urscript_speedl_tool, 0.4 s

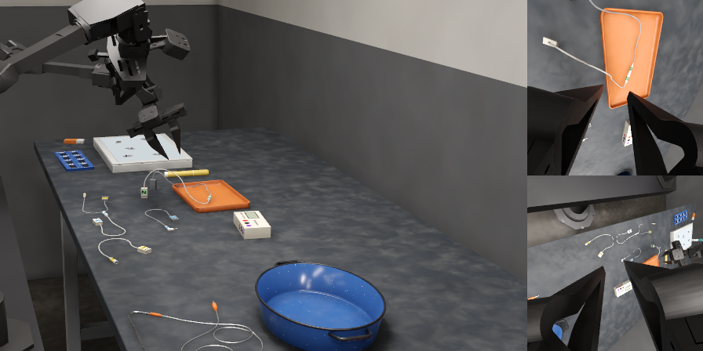R -263 293 1619, -20 84 50, -28 -53 80, 24. L -217 523 2107, 39 92 6, 92 -40 5, 30. Camera 649, 0 26 96, 100 -2 0

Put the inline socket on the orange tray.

speedl(in_tool([0.000, 0.000, 0.000, 0.00, 0.00, 0.00]), a=5) # right
rq_move(162) # right
speedl(in_tool([0.008, -0.020, -0.022, 0.01, 0.00, 0.00]), a=5) # left
rq_move(139) # left
